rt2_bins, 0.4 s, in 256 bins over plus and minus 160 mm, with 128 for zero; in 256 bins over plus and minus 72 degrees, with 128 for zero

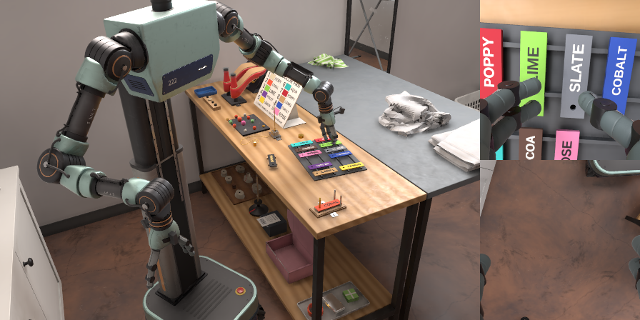R 347 -384 146, 0 0 -100, 0 100 0, 126, tips 0 -75 146, 12 74 147, -12 74 147. L 323 615 62, 11 16 -98, 80 -60 -1, 34, tips 0 26 145, 12 -25 147, -12 -25 147. Base. Camera 1056 -906 976, -55 66 -51, 79 60 -7

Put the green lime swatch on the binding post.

0 128 128 128 128 128 128 0 128 128 128 128 128 128 128 128 128 117 150 118 114 136 126 186 128 128 128 128 128 128 128 128 128 128 128 128
